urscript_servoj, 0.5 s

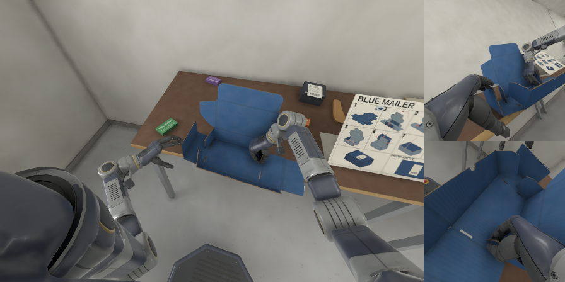R joints 4 50 -37 48 47 -85 -65, 547 -59 797, -5 -28 -96, 2 96 -28, 0, tips 19 38 123, 20 50 124, 6 48 124, -12 44 119, -27 49 109. L joints 58 6 -8 76 89 -91 -79, 435 281 851, 47 -66 -59, -63 21 -75, 96, tips 15 12 123, 21 -107 124, 3 -106 125, -13 -107 122, -28 -104 102. Torso joints 583. Base. Camera 100 24 1438, 59 18 -78, 30 -96 0
servoj([0.0613, 0.8742, -0.6385, 0.8425, 0.8177, -1.4892, -1.1415]) # right
rq_move(255) # right
set_thumb([0.019, 0.038, 0.123]) # right
set_index([0.020, 0.050, 0.124]) # right
set_middle([0.006, 0.048, 0.124]) # right
set_ring([-0.012, 0.044, 0.119]) # right
set_little([-0.027, 0.049, 0.109]) # right
servoj([1.0072, 0.1060, -0.1367, 1.3337, 1.5618, -1.5862, -1.3789]) # left
rq_move(0) # left
set_thumb([0.015, 0.012, 0.123]) # left
set_index([0.021, -0.107, 0.124]) # left
set_middle([0.003, -0.106, 0.125]) # left
set_ring([-0.013, -0.107, 0.122]) # left
set_little([-0.028, -0.104, 0.102]) # left
set_torso([0.583])
set_base([0.000, 0.000, 0.0000])

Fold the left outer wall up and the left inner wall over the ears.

servoj([0.0404, 0.8865, -0.6433, 0.7685, 0.8166, -1.4787, -1.1509]) # right
set_thumb([0.020, 0.074, 0.104]) # right
set_index([0.019, 0.033, 0.115]) # right
set_middle([0.005, 0.041, 0.120]) # right
set_little([-0.028, 0.049, 0.109]) # right
servoj([1.0293, -0.3196, -0.2835, 1.7680, 1.4754, -1.1960, -1.3069]) # left
set_thumb([0.015, 0.012, 0.124]) # left
set_index([0.021, -0.106, 0.124]) # left
set_middle([0.004, -0.107, 0.125]) # left
set_little([-0.028, -0.104, 0.103]) # left
set_torso([0.581])
set_base([0.000, 0.000, 0.0001])
